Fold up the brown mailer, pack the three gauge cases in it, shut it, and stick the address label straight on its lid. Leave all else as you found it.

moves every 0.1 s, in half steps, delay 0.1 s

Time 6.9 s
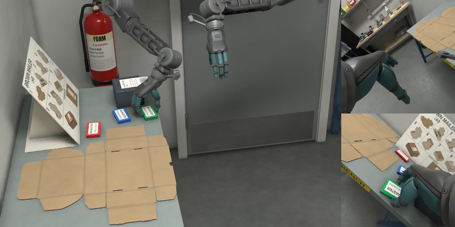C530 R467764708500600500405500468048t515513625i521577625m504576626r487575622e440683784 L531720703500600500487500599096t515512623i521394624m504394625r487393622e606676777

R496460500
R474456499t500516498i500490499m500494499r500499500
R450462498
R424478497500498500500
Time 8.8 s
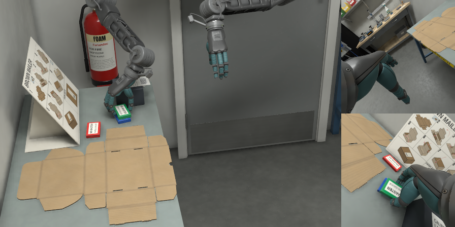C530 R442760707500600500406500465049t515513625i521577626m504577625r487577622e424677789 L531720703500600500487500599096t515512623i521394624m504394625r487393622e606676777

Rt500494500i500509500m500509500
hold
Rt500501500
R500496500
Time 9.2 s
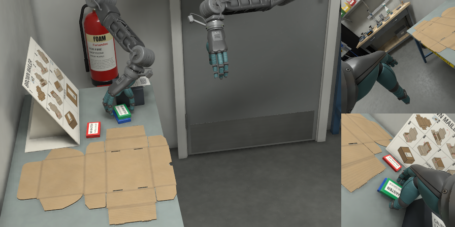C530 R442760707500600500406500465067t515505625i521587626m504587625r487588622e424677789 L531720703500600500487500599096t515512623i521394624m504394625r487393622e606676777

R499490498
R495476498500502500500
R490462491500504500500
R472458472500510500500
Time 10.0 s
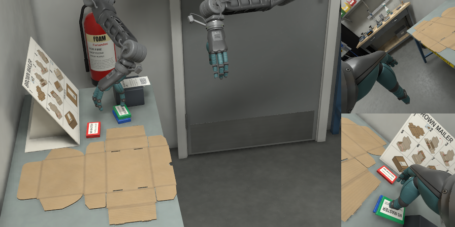C530 R432750697500600500403500476066t515506625i521587626m504588625r487588622e422675783 L531720703500600500487500599096t515512623i521394624m504394625r487393622e606676777

R429484426500522500500
R458490456500514500500
R486496486
hold
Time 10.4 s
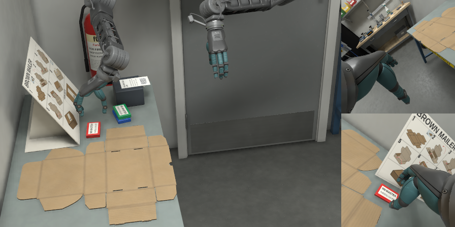C530 R419747682501600500400501492066t515506625i521587626m504588625r487588622e425672770 L531720703500600499487501599096t515512623i521394624m504394625r487393622e606676777

hold
R496528500t500499500i500501500r500498500
R493556498t500503500i500499500m500498500
R497562499500498500500t500502500i500498500r500499500
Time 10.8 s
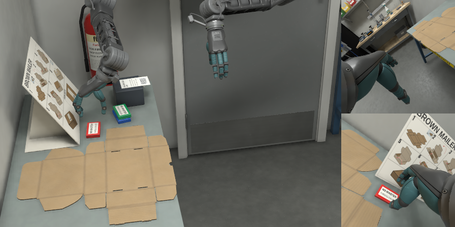C530 R418749682500600500400500492067t515506625i521588626m504588625r487588622e426672770 L531720703500600500487500599096t515512623i521394624m504394625r487393622e606676777

R497554497t500504500
R497546499t500500499
R500538500t500504500i500499500m500498500
R502522499t500499500m501500500
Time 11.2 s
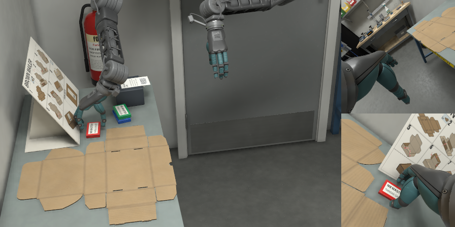C530 R417761682500600500400500491062t515509625i521586626m504586625r487586622e432674766 L531720703500600500487500599096t515512623i521394624m504394625r487393622e606676777

R500506500t500498500
Rm500501500
hold
Rt500506500i500495500m500494500r500494500
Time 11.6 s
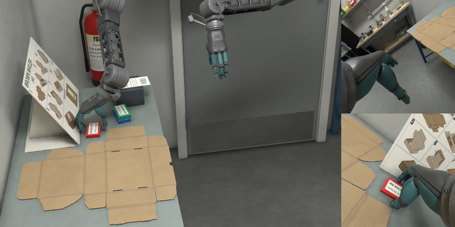C530 R417764682500600500400500491063t515508624i521585626m504586625r487586622e434674765 L531720703500600500487500599096t515512623i521394624m504394625r487393622e606676777

Rt500512500i500489500m500488500r500488500
Rt500512500i500489500m500488500r500488500
Rt500511500i500489500
Rt500502499i500498499m500500499r500499500
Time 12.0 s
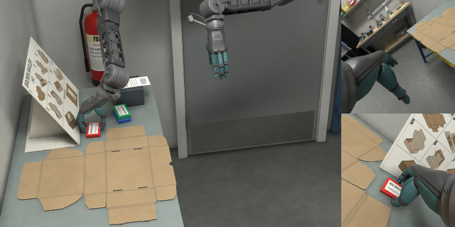C530 R417764682500600500400500491047t515515625i521577626m504577626r487576622e434674765 L531720703500600500487500599096t515512623i521394624m504394625r487393622e606676777

Rt500509499i500497499m500500499r500499499
R500502500t501515498i500494499m500498499r500498499
Rt500515498i500493499m500497499r500498500
Rt500516497i500491498m500494499r501499500
Rr501498500
hold
Rt500515498m500495499
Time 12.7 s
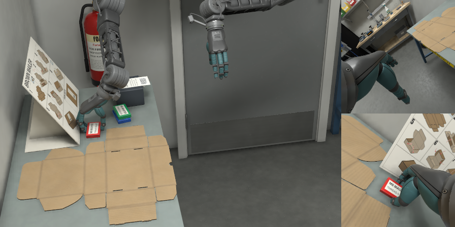C530 R417764682500600500400500491045t515516624i521576625m504576625r488576622e434674765 L531720703500600500487500599096t515512623i521394624m504394625r487393622e606676777

hold
R500496500
R500480500
R501462502
R504448505500498500500
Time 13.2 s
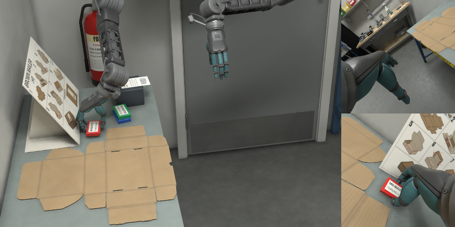C530 R418761682500600500400500491046t515515624i521576625m504576625r488576622e433674766 L531720703500600500487500599096t515512623i521394624m504394625r487393622e606676777

R511444513500496500500
R528458530500492500500e462498542
R546478549500486500500
R557494562500482500500
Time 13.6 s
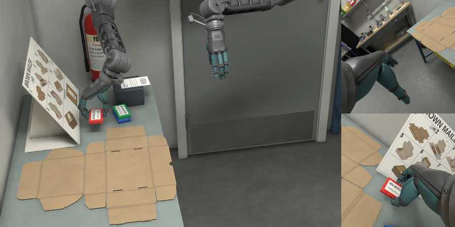C530 R422751687500600499401500486046t515515624i521576625m504576625r488576622e426674773 L531720703500600500487500599096t515512623i521394624m504394625r487393622e606676777

R563500566500480500500
R563502566502480499500
R560502563502482499500
R547510551500486500500
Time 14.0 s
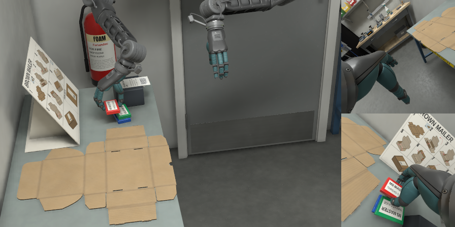C530 R435751701500600500404500472046t515515624i521576625m504576625r488576622e421675785 L531720703500600500487500599096t515512623i521394624m504394625r487393622e606676777

R532518535500490500500
R517528517500494500500e504502505
R506532504
R499520498
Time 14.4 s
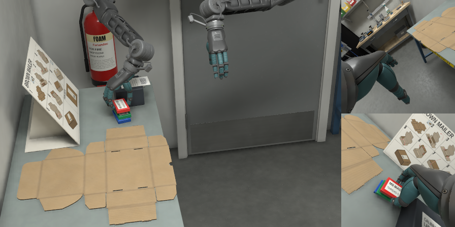C530 R441756708500600499406499466046t515515624i521576625m504576625r488576622e421676790 L531720703500600500487500599096t515512623i521394624m504394625r487393622e606676777

hold
R500502500
hold
Rt500512498i500494499m501497499 L507496495500502500500t500497501i500503501m500504500r500504500
Rt500504500i500498500m500499500r500499500 L535474468498514501500t500489503i500506502m500503501
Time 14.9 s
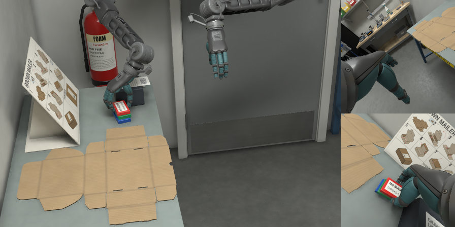C530 R441757708500600500406500466045t515515624i521576625m504576625r488576622e422676790 L531720703500600500487500599096t515512623i521394624m504394625r487393622e606676777

R500500500t500499500i500501500m500501500r500501500 L567448434498528501500t500497501i500503501m500503500
R502494499t500497500i500503500m500503500r500504500 L583436420498534501500t500486503i500508502m500505500
R500486500t500495500i500505500m500505500r500506500 L583434420498536501500t500503499i500499500m500501500
R498466501t500486500i500515500m500515500r500516500 L581436420498536501500m500499500e567440473
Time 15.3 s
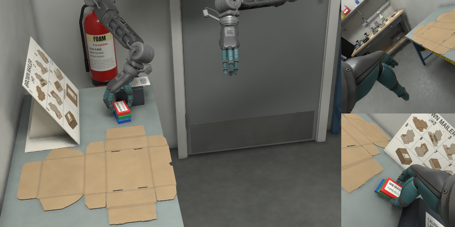C530 R441757708500600500406500466049t515513624i521578625m504577625r488577622e422676790 L543711692500600499504501600089t515504625i521401626m504399626r487397622e617669773

R500442500t500489500i500513500m500513500r500513500 L583436420496534501500t500508498e560438473
R502418499t500494500 L583436420497534503500
R500402500 L582436422499534503500
R499392498e466474496 L581436420498534501500
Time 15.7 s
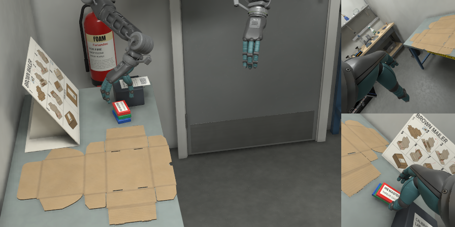C530 R441745708500600499406499466075t515502625i521592625m504591625r488592622e417673791 L561697675498600497530503595095t515509624i521399626m504398626r487397622e629657768

R497394499502500499500e469474490 L581436420496536501500
R498430501 L579438421496536501500
R500474500 L580438423498534501500
R502496499 L575442427498532501500
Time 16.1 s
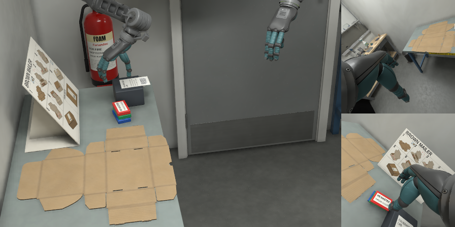C530 R441724708500600499406500466076t515502625i521592625m504592625r488592622e411669790 L579683657497600496554505584095t515509624i521399626m504398626r487397622e632645760

L570444431498530501500
L548462452498522501500
L520484480
L506500498499502498500
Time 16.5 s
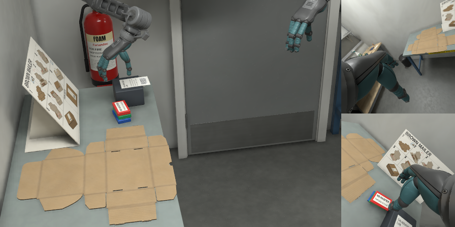C530 R441723708500600500406500466076t515502625i521592625m504592625r488592622e411669790 L594671643494600495570507571095t515509624i521399626m504398626r487397622e624633749

L503502501
hold
Lt500501500i500496499m500499500
Lt500508497i500488495m500494497r500497499
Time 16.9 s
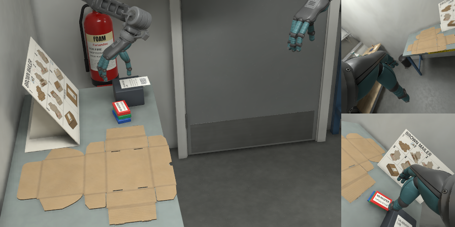C530 R441723708500600500406500466076t515502625i521592625m504592625r488592622e411669790 L594671643495600495571507570095t515509624i521399626m504398626r487397622e624633749

Lt498517491i500476487m500485492r500489495
Lt499522486i500477484m500479488r500484492
Lt501519486i500487489m500480487r500478486
Lt500511491i500493493m500487491
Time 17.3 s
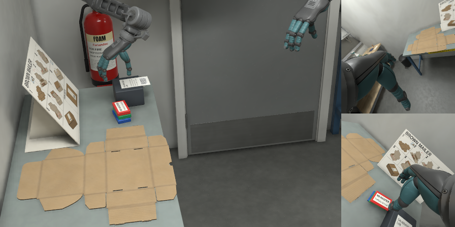C530 R441723708500600500406500466076t515502625i521592625m504592625r488592622e411669790 L594671643495600495571507570096t514526615i521377614m504383618r487386617e624633749

Lm500494495r500491493
Lr500496496
Lt501500499m500499499r500498498
Rt506504501i500504500m500501500
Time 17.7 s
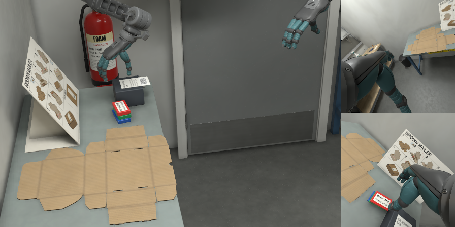C530 R441723708500600500406500466076t515502625i521592625m504592625r488592622e411669790 L594671643495600495571507570096t514536607i521370607m504370609r487370605e624633749

Rt534523499i501516497m500510500r499505499
Rt554549485i503536485m500528499r498517498
Rt547570466i505542475m500548486r497532491
Rt511575454i504528480m500542482r496538483
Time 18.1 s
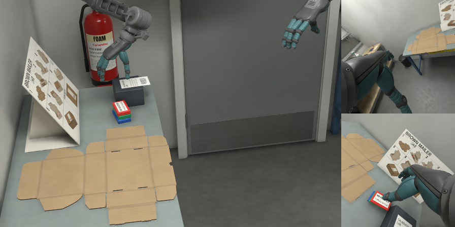C530 R441723708500600500406500466070t552524623i523612621m504606626r487600621e411669790 L594671643495600495571507570096t515536606i521370607m504370608r487369604e624633749

Rt486553466i502513489m500528481r497527484
Ri501506494r498514490
Rt488509496m500506494r499508492
Rt493504498r500506494
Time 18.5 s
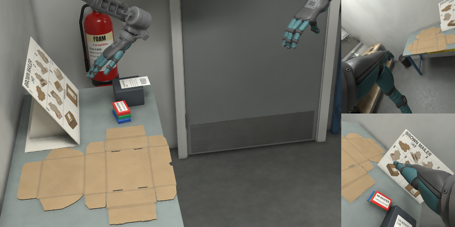C530 R441723708500600500406500466032t562600577i527642599m504651605r483639604e411669790 L594671643495600495571507570096t515536606i521370607m504370608r487369604e624633749

Rt496502499i500501499
R505500496502498499500t499501499r500502498
R514500491503496497500
R522500485505492496500
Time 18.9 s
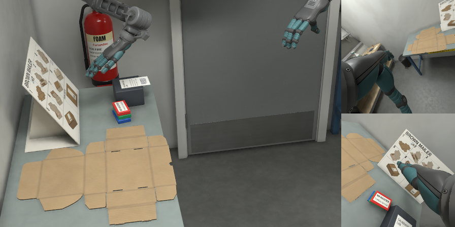C530 R442723708500600500406500465030t555604575i527644597m504653602r483645598e412669790 L594671643495600495571507570096t515536606i521370607m504370608r487369604e624633749

R528500479507488495500e508500471
R534498472508486493500e509498462
R543492467509482490500e514500458
R552490463511480489500e520502452
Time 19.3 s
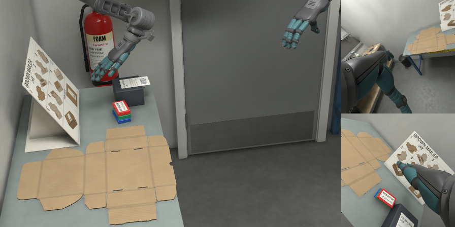C530 R448723703504600506410506458030t556604574i527644597m504653602r482645597e414669784 L594671643495600495571507570096t515536606i521370607m504370608r487369604e624633749

R558486457513476489500e524498444
R565480452513472489500e524494440
R569472450511468489500e527488434
R571464450511466489500e528484432
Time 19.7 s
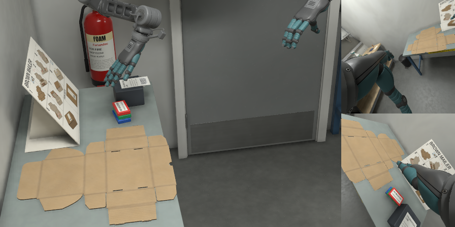C530 R461720695510598516420517443030t556604574i527644597m504653602r482645597e419669772 L594671643495600495571507570096t515536606i521370607m504370608r487369604e624633749

R572458447512464491500e531478429
R574450446512462491500e532472426
R572442447510460492500e530464427
R569436450509460495500e531458429
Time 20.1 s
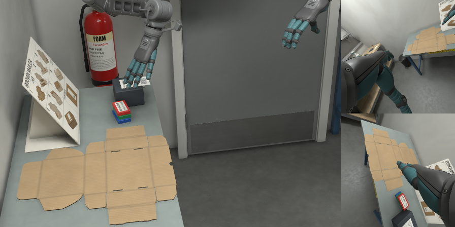C530 R477711684510596528439528426030t556604574i527644597m504653602r482645597e426664757 L594671643495600495571507570096t515536606i521370607m504370608r487369604e624633749

R565432452507460495500e530452431
R562428455505460496500e529446436
R555424458504462499500e529442440
R550422462504464500500e528440444
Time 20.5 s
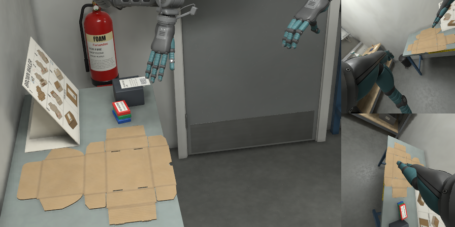C530 R491697674503594535466534412030t556604574i527644597m504653602r482645597e433654742 L594671643495600495571507570096t515536606i521370607m504370608r487369604e624633749

R543424467503466501500e527440451
R538426471503468501500e525440459
R533428475501472502500e523442464
R528432479499476503500e518444470
